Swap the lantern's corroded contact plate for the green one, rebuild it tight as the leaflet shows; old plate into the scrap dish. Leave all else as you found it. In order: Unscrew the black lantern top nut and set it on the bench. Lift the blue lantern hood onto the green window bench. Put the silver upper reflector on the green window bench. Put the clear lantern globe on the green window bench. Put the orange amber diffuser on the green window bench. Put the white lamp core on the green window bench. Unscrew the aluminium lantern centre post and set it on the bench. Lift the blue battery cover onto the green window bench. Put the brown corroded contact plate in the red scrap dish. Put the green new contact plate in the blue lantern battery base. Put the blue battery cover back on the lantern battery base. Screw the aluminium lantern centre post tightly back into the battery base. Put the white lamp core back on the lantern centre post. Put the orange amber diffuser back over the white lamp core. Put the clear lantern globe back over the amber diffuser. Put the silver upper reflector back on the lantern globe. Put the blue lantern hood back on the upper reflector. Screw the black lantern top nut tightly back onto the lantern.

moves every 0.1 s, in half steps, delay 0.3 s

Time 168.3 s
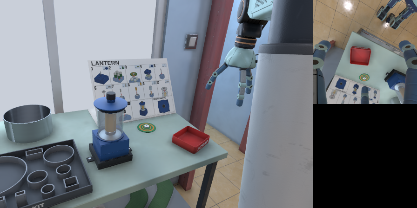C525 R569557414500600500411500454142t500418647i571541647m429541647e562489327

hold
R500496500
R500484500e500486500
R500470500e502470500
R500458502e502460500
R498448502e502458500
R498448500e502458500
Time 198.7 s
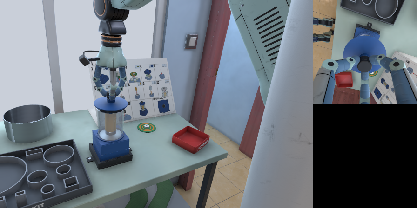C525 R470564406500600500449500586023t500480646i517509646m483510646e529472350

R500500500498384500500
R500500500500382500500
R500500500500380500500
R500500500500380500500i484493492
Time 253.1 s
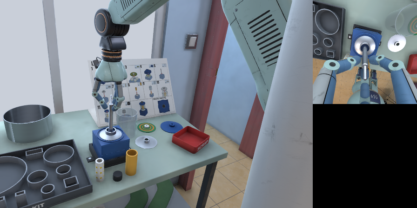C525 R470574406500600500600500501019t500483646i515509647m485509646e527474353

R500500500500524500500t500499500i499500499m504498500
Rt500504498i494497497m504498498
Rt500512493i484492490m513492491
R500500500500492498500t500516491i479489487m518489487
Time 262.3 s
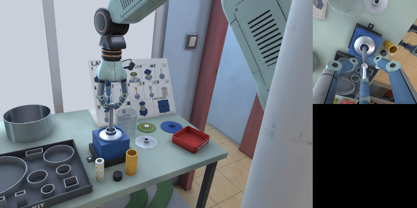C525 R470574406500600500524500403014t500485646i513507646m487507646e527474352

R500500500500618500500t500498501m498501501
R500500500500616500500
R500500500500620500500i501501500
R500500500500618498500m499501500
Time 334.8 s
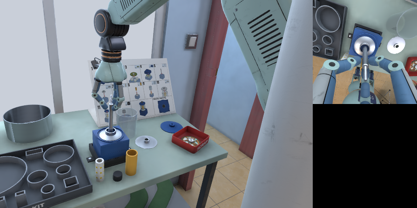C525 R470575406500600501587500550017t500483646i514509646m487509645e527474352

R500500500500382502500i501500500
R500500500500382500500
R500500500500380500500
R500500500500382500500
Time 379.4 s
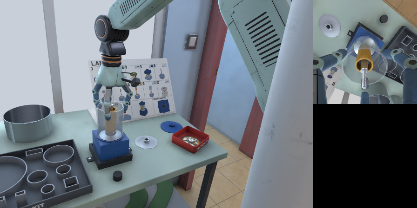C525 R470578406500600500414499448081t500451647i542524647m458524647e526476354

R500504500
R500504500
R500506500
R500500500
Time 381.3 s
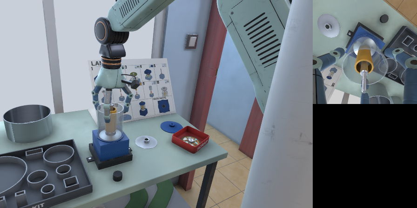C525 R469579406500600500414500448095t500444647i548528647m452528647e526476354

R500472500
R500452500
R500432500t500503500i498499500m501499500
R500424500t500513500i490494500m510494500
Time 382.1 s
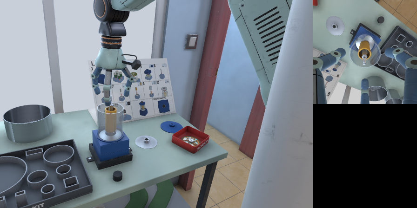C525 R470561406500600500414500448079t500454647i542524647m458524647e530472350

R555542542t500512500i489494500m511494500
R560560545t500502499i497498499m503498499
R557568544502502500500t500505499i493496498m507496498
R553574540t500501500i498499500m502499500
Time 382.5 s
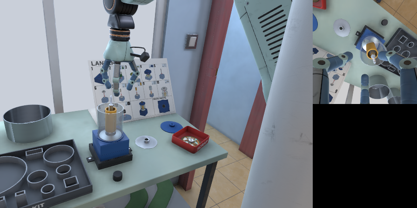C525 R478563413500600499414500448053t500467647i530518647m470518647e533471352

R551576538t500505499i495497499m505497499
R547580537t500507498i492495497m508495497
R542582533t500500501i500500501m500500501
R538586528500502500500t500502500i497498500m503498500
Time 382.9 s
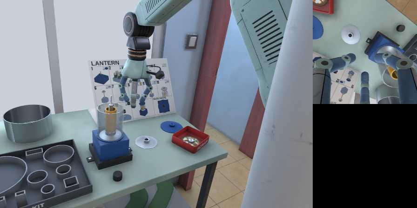C525 R490579422500600500414500449043t500471646i526515646m474515646e534475360

R533588524t500498501i502501502m498501502
R527590521i501501501m499501501
R520586514t500498501i502501501
R513570509
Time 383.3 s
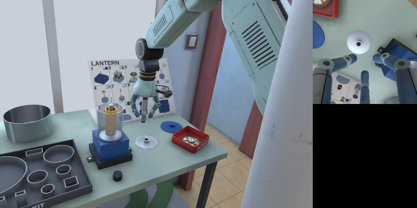C525 R499598428500600499414500450036t500474646i522513646m478513646e533483370

R504548504
R500526500
R500510500
hold
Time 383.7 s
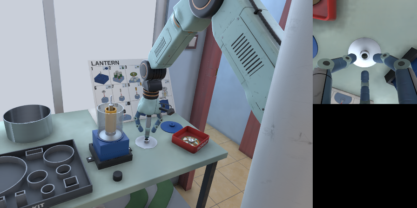C525 R502614431500600499414500450040t500472647i524514647m476514647e532491376

hold
R500512498
R500526498t500506500i496497500m505497500
R500526500
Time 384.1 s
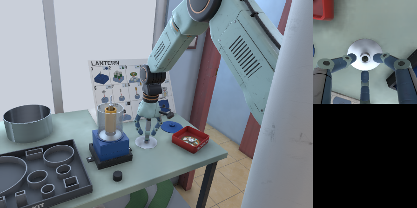C525 R502615431500600500414500450040t500472647i524514647m476514647e531492377

R500518502t500506500i495497500
R500510500t500506500i495498500m505497500
Rt500506500i495498500m505497500
Rt500506500i495498500m505497500
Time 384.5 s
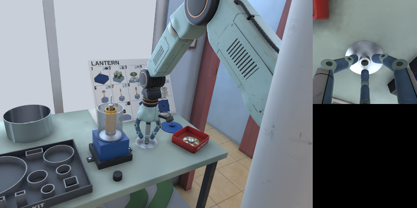C525 R502620431500600500414500450030t500477647i520511647m480512647e530494379

Ri495497500m505497500
Rt500504498i496497498m505497498
Rt500507496i491494495m510494494
R500500500t500511494i486492491m515491491
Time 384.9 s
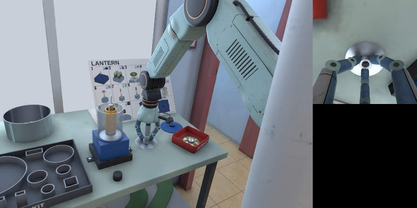C525 R502620431500600500414500450022t500482648i517510648m484510648e530495379

R500488500
R500472500t500511495
R500448500i487493493
R500426500
R498412500
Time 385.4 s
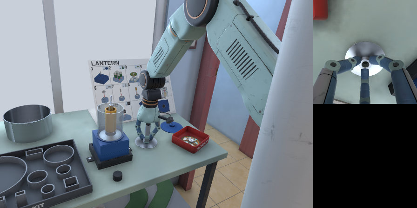C525 R502618431500600500414500450019t500483646i516509646m485509647e531493378

R496404498
R489402491
R480400486
R471402479
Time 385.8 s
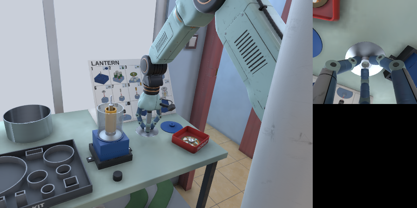C525 R501599430500600500414500450019t500483646i516509646m485509647e534483370

R465406474
R456408469
R451416463500498500500
R445420458
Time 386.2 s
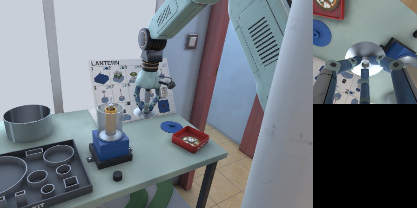C525 R497580427500600500414500450019t500483646i516509646m485509647e537475361

R440430453
R431442448
R429460446
R440494455498498500500
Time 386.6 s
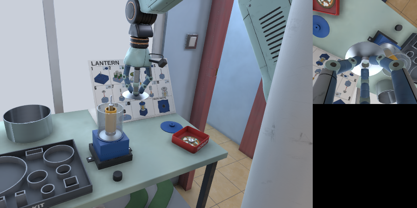C525 R484559417500600501414501449019t500483646i516509646m485509647e536470352

R456526465i487494494
R478544484
R493546495
R500542500
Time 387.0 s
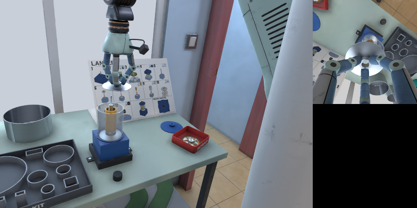C525 R472556407500600501414501448019t500483646i516509646m485509647e531471349

R500534500
R500520500
R500506500
hold
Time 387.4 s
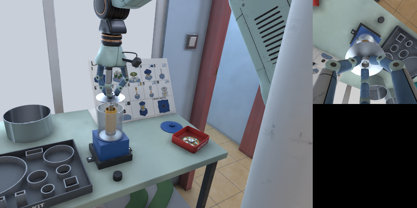C525 R470565406500600500414500448019t500483646i516509646m485509647e529473351

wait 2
R502500500
R502502500
R502504500
R500506500
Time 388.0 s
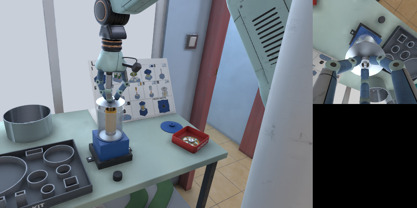C525 R470567406500600500414500448019t500483646i516509646m485509647e529473351

R500506500
R500504500
R500504500
R500506500
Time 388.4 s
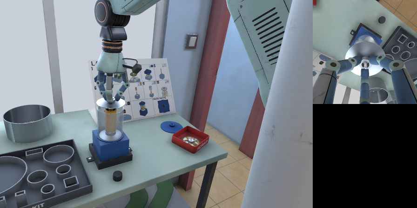C525 R470568406500600500414500448019t500483646i516509646m485509647e529473351

R500510500
R500512500
R500512500
R500510500
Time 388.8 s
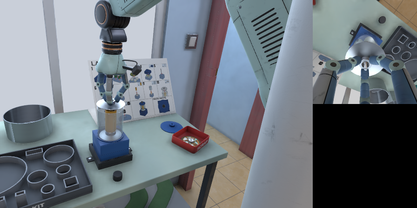C525 R470570406500600500414500448019t500483646i516509646m485509647e528473352

R500506500
R500506500
R500506500
R500506500
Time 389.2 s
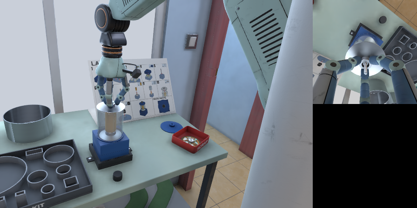C525 R470572406500600500414500448019t500483646i516509646m485509647e528474352

hold
R502506500
hold
R500500500
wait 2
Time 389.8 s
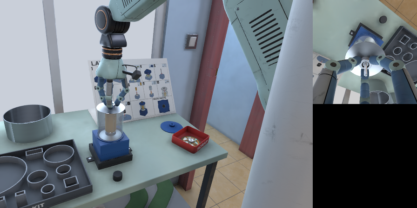C525 R470572406500600500414500448019t500483646i516509646m485509647e528474352

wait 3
Rt500507497i491495496m510494495
Rt500502499i497499499m503498499
Rt500499500i501501500m499501500
Rt500497500i503502500m497502500
Rt500494500i505503500m495503500
Rt500493500i506503500m494503500
Rt500495500i503501500m496502500
Rm497502500
R500496500t500497500i502501500m496502500
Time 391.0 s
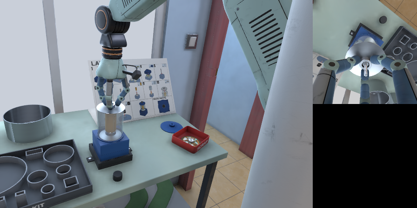C525 R470572406500600500414500448028t500478646i520512646m481511647e528474352

R500482500m497502500
R500464500m498501500
R500442500t500499500
R502428504
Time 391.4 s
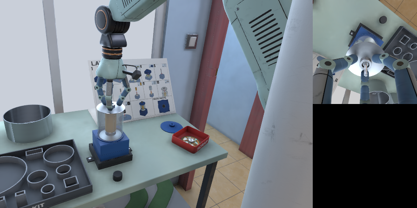C525 R470572406500600500414500448037t500474646i523513647m477514647e528473352

R516434514
R532452530
R550480550
R564508563
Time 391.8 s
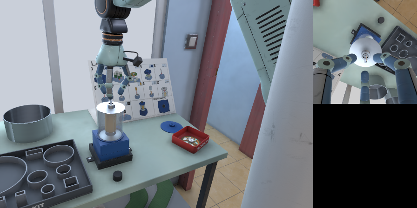C525 R471559407500600500414500448040t500472646i524514647m475514647e531471349

R568528566
R568540566
R564544563502502500500
R564548561
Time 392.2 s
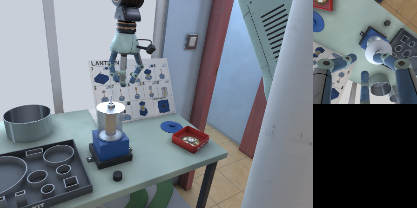C525 R485557420500600500414500448040t500472646i524514647m475514647e536471354

R561552559
R561556559
R559554557
R559558557
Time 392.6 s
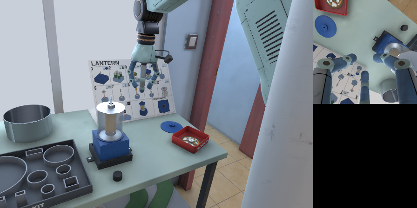C525 R497566432500600500414500449040t500472646i524514647m475514647e538476363

R557560554
R557564554
R556566552502502498500
R552568550
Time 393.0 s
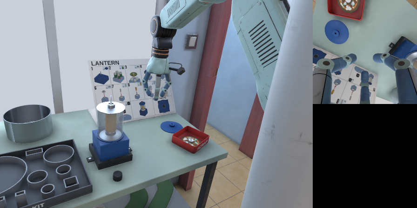C525 R510579445500600500414500449040t500472646i524514647m475514647e541483373

R550570548
R548576547
R543578541
R534574532
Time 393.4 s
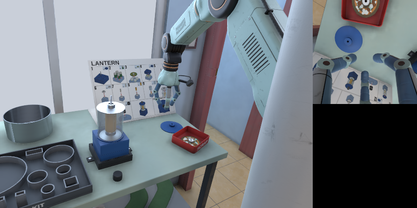C525 R522594456501600500414500450040t500472646i524514647m475514647e544493384

R520558520
R509540507
R502518502
R500506500
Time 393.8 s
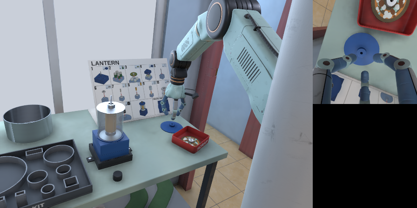C525 R531611465501600500414500450040t500472646i524514647m475514647e547505392

hold
hold
R500514500
R500526500498500502500t500505500i496498500m505497500
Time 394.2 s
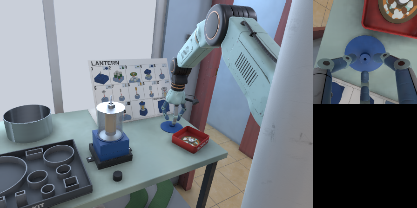C525 R531614465501600501414501450040t500472646i524514647m475514647e547506393

R500526500
R500520500t500505500i496498500
R500512500t500505500i496498500m505497500
Rt500505500i496498500m505497500
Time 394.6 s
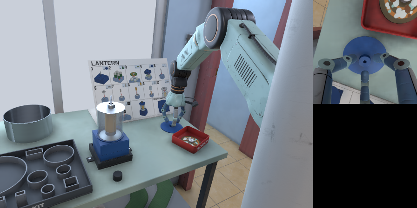C525 R531618465500600500414500450034t500476647i522512647m478513647e547508394

Rt500505500i496498500m505497500
Rt500501500i496497500m501499500
Rt500502499i498499499m504498498
Rt500506497i493496496m509495495
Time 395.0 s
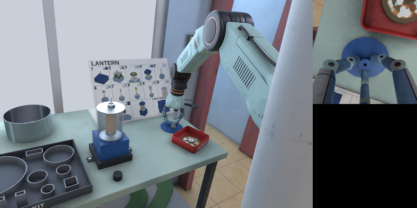C525 R531619465500600500414500450024t500480647i517510647m482510648e547509394

R500498500t500509496i490495495m512493494
R500488500
R498474498m510494495
R493450495
R486430487
R473420475t500507497
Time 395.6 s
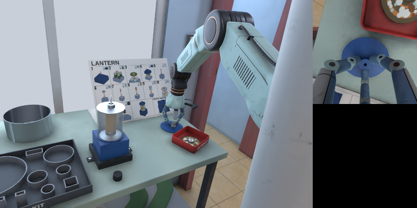C525 R531618465500600500414500450022t500482646i517510646m484510647e547508393

R462416464
R454420455500500498500
R450424452t500509496i489494494m512492494
R446428450t500508497i490495495m511493495
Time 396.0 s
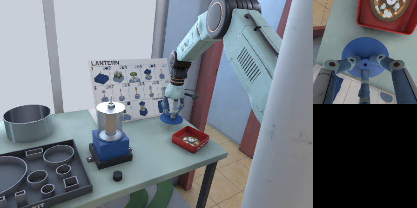C525 R527602461500600500413500450022t500481646i517510646m484510647e545496386

R446432448t500509496i489494494m512492494
R443434444t500510496i488493494m514492493
R443438444i487493494
R439440443498498500500
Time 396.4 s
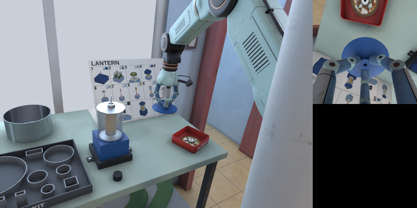C525 R515586450501600501413501450022t500481646i517509646m483509647e542484375

R439444443
R436444439t500509496i489494495m512492494
R436446439t500510495i488494494m513492493
R436452439i487493493m514491492
